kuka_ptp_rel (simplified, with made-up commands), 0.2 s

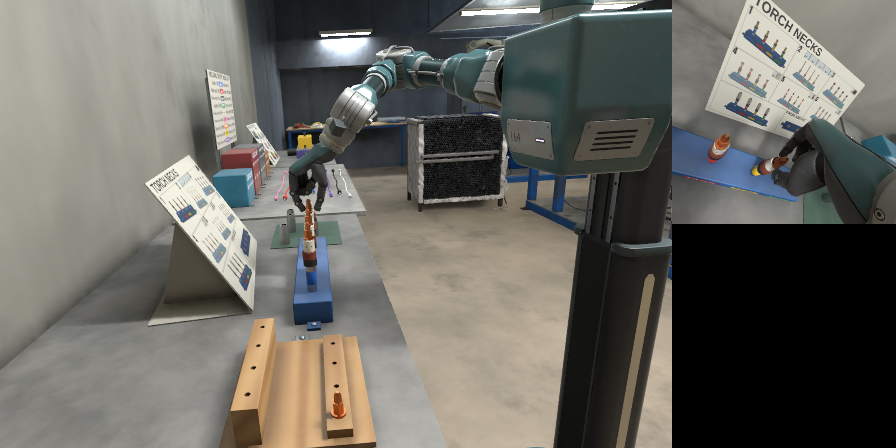R joints 113 64 -126 131 -130 69 -90, 470 -211 964, -1 0 -100, 97 -23 -1, 8, tips 15 30 125, 15 64 126, 6 43 74, -10 40 66, -21 38 59. Torso joints 702. Base. Camera 471 667 1180, -6 -96 -29, -100 8 -5

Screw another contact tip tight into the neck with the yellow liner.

PTP_REL {A1 1.32, A2 4.80, A3 -1.01, A4 -2.34, A5 5.79, A6 -12.59, A7 -23.40}
GRIP(8.6)
